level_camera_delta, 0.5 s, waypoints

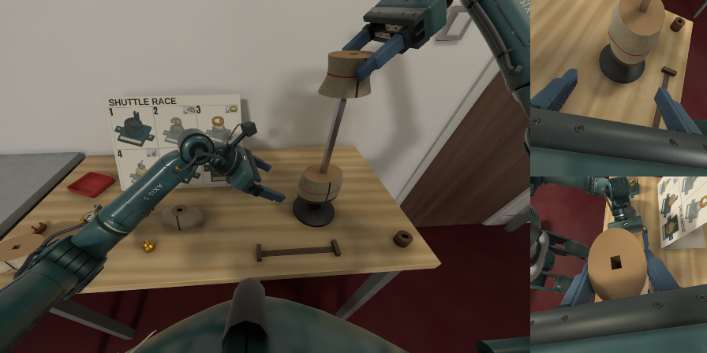R 148 85 381, -74 64 -22, -27 1 96, 62. L 19 344 362, 74 64 20, 26 0 -96, 105. Base. Head -4 42. Camera 487, 0 67 74, 100 0 0

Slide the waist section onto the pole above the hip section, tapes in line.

R501647500500500500490 L500500500500500500500 B500500500
